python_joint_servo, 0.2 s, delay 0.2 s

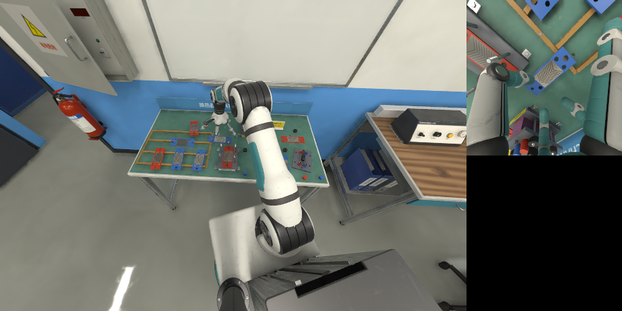R joints -4 49 76 2 54 32, 713 55 111, 2 3 -100, 87 -49 0, 61, tips 0 -39 140, 113 -37 129, 23 31 140, -23 31 140, -111 -36 131. Torso joints 692. Base. Camera 13 167 828, 55 -16 -82, -27 -96 0
arm.servo_j([-0.069, 0.856, 1.319, 0.041, 0.940, 0.553])
arm.gripper.move(0.061)
arm.move_thumb(0.000, -0.039, 0.140)
arm.move_index(0.113, -0.037, 0.129)
arm.move_middle(0.023, 0.031, 0.140)
arm.move_ring(-0.023, 0.031, 0.140)
arm.move_little(-0.111, -0.036, 0.131)
torso.move(0.692)
base.move(0.000, 0.000, 0.000)

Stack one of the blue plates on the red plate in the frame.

arm.servo_j([-0.068, 1.006, 1.219, 0.050, 0.888, 0.384])
arm.move_index(0.112, -0.036, 0.129)
arm.move_little(-0.114, -0.037, 0.128)
